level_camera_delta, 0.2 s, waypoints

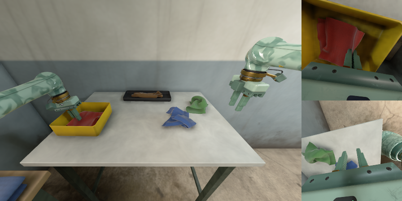R 370 249 362, 0 100 0, 1 0 -100, 30. L -396 368 414, 20 98 0, -98 20 -1, 3. Base. Head 0 32. Camera 1242, 0 52 85, 100 0 0

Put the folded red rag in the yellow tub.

R500500500 L500500501500500500497 B500500500 E499500
